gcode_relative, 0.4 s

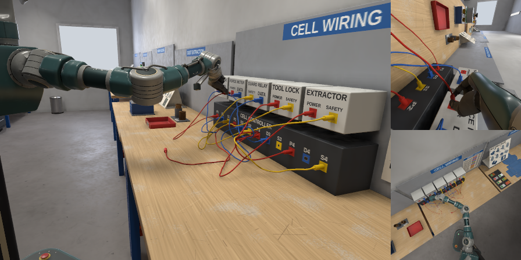R 642 -568 212, 62 -48 -62, 62 78 2, 0, tips 16 37 124, 16 58 126, 7 45 63, -10 43 55, -22 42 51. Base. Camera -466 -968 339, 87 43 -25, 45 -89 1

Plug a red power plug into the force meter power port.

G91 G1 X3.1 Y-2.9 Z-0.9 A-0.1 B0.6 C-1.3 S0.3
